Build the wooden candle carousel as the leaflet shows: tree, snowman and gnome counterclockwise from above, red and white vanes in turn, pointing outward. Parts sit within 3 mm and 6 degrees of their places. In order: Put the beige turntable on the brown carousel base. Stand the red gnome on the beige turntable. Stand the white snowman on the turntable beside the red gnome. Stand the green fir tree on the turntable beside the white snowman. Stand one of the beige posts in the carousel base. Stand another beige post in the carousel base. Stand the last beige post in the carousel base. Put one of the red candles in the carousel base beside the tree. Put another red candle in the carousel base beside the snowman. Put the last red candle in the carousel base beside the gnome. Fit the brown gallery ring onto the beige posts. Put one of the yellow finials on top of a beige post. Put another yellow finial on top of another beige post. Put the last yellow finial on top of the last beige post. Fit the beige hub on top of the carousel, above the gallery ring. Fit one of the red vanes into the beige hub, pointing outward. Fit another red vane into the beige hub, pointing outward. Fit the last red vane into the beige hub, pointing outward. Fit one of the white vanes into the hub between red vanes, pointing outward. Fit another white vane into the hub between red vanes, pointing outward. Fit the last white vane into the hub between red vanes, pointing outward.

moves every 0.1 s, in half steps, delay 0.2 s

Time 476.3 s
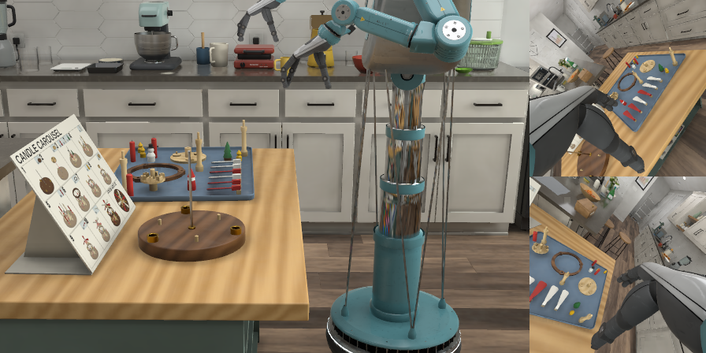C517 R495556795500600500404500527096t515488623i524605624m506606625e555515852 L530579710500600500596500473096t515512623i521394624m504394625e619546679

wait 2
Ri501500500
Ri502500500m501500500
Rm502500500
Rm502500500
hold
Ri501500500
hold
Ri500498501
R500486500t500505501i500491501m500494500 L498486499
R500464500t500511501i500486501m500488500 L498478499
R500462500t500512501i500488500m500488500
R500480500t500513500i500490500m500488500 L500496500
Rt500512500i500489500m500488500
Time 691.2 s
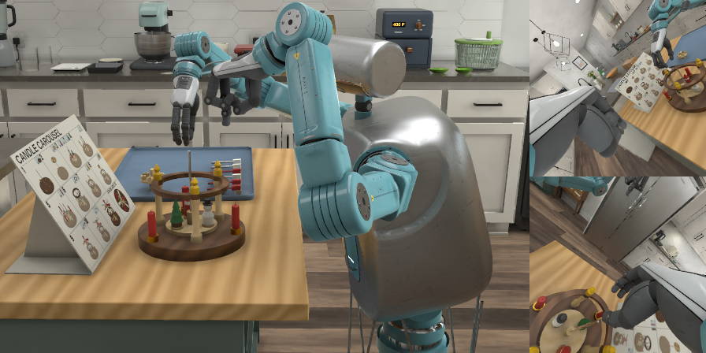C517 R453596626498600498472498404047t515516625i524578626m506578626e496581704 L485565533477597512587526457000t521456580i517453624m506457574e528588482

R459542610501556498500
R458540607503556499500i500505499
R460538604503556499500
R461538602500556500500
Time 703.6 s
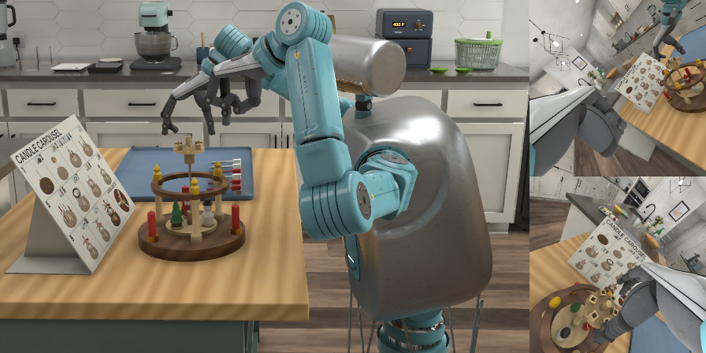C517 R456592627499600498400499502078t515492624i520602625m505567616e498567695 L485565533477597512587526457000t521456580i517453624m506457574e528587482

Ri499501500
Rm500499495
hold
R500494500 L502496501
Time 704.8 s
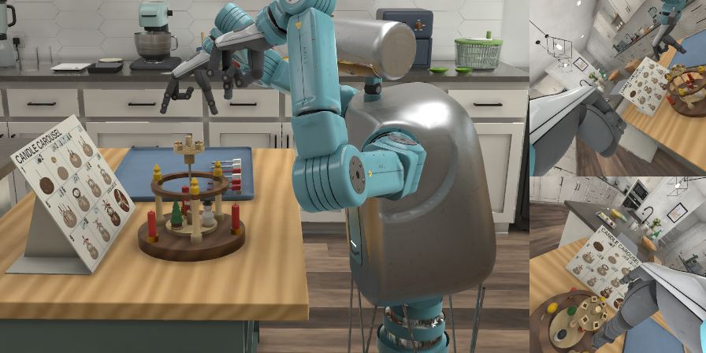C517 R457578627499600497400499502071t515488623i516606624m506544574e498562691 L486552533477597512586526457000t521456580i517453624m506457574e526576486

R500474500e506484494 L499472502e503474502
R500474500e506484494 L500474500e503476502
R500478500e506486494 L500478500e503478502
R498474499e505482491 L498472499e504476505
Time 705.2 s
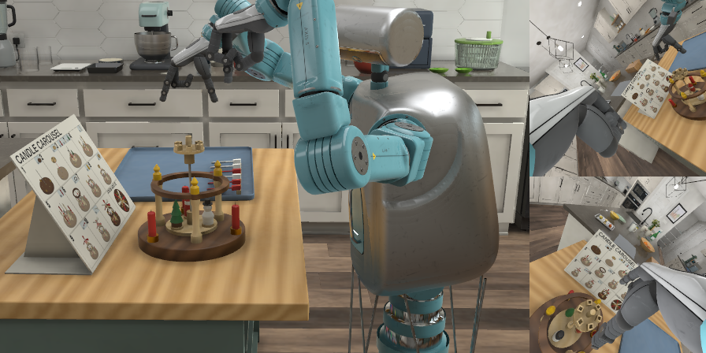C517 R457572627499600497400499502071t515488623i516606624m506544574e499559690 L486545533477597511586526457000t521456580i517453624m506457574e527570487

R498462499e506476490 L497460501e503464506
R499464502e504480489 L497464501e505466507
R497470501e504484489 L497468501e504470505
R496476500e504488489 L496474500e509472500
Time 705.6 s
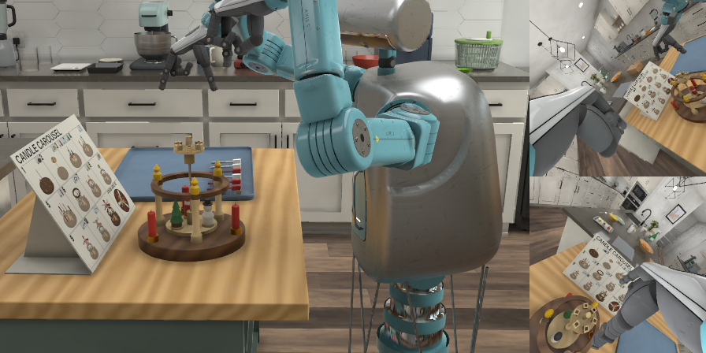C517 R457565626499600497400499502071t515488623i516606624m506544574e500555688 L485539533477597512586526457000t521456580i517453624m506457574e527565487

R497486501e498504487 L496486500501500498500
R498498499
R496504500
hold
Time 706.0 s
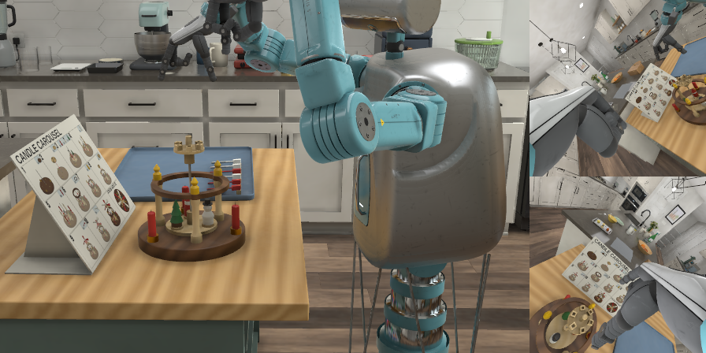C517 R457561627499600497400499502071t515488623i516606624m506544574e501553686 L485535533477597512587526457000t521456580i517453624m506457574e528559488

R504496500500500500500
hold
R498500499
hold
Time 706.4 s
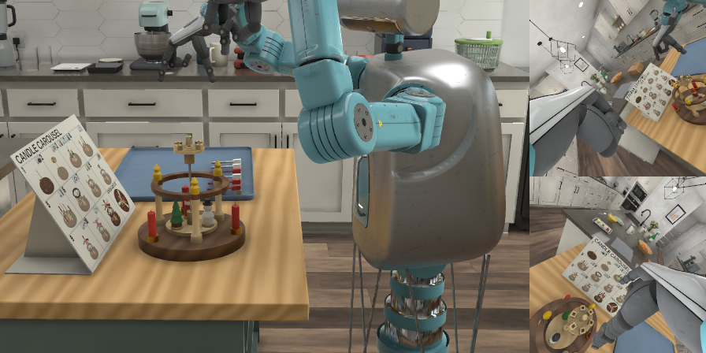C517 R457561627499600497400499502071t515488623i516606624m506544574e500554685 L485535533477597512587526457000t521456580i517453624m506457574e528559488

hold
hold
R505504519500504500500t500504501i499489502e505496519
R512512541503508499500t500510501i499484502e514492545
R519532561504516500500t501512501i500484501e523488566
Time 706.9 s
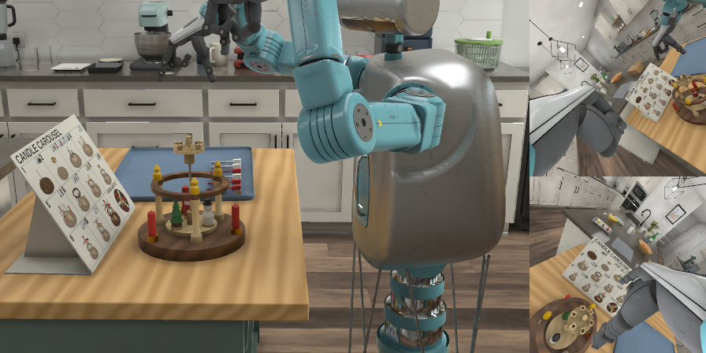C517 R456562626499600497400499502071t515488623i516606624m506544574e500554685 L485535533477597512587525457000t521456580i517453624m506457574e528559488

R523554573505526498500t500512500i500489500e530490577
R527572584506538497500t500511500i500489500e536486575
R525582590508546498500t500512500i500488500e541476571
R526586593509552496500t500512500i500489500e542470556
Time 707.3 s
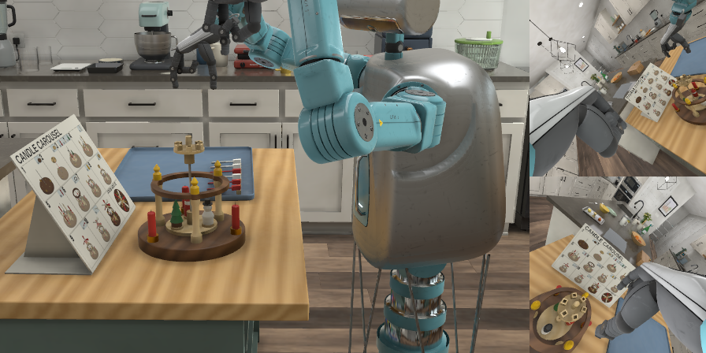C517 R460570641499600501402499517047t515503624i515586625m506544574e506551702 L485535533477597512587526457000t521456580i517453624m506457574e528559488

R527586591508556493500t500511500i500488500e538466539
R526584588508556493500t500510500i500494500e531468527
R524584589509558491500t500509500i500494500e526470519
R524584589509558491500t500502500i500498500e518472508
